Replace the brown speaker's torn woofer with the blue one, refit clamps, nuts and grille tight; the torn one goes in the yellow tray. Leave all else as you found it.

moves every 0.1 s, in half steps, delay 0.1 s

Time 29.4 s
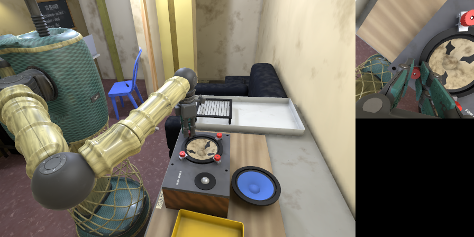C534 R502629418500600500533500405015e436580317

R500500500500398502500e502496502
R500500500500400500500e500498500
R500500500500400500500e500500500
R500500500500398502500e502498502
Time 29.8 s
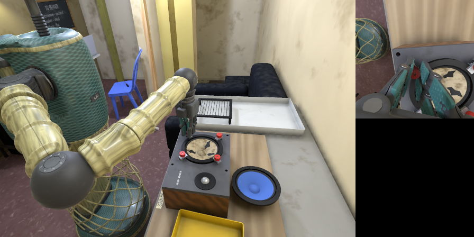C534 R502629418500600500589499454015e436579317

R500500500500398502500e502496502
R500500500500400502500e502496502
R500500500500400502500e502498502
R500500500500398502500e500498498
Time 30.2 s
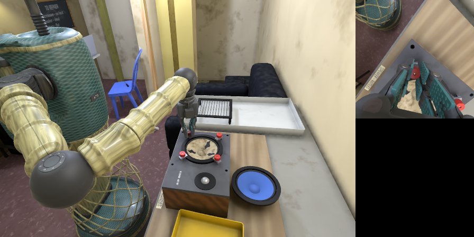C534 R502629418500600500596500527015e436579317

R500500500500398500500e502498502
R500500500500400500500e500496500
R500500500500398502500e502496502
R500500500500398502500e502500502
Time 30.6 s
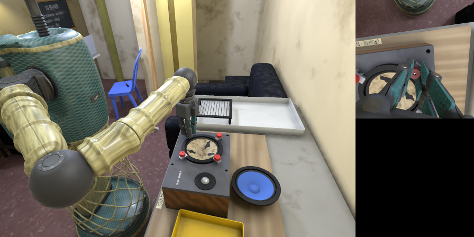C534 R502629418500600500551500586015e436578317

R500500500500400502500e502498502
R500500500500400500500e500496500
R500500500500398500500e500498500
R500500500500418502500
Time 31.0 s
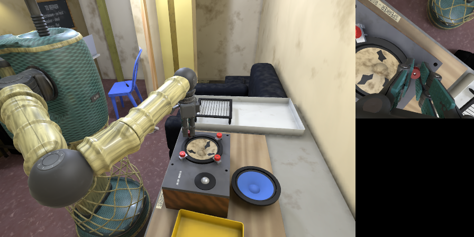C534 R502629418500600500479500598015e436578317

R500500500500458502500
hold
hold
R500500500500516500511e498508498
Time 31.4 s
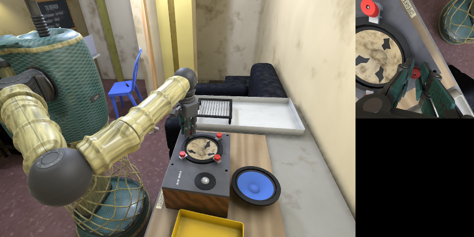C534 R502629418500600500452500588015e436577317

R500500500500536500500
R500500500500564500500e498504498
R500498502500588500500e500504500
R500500502500598500500e502500502
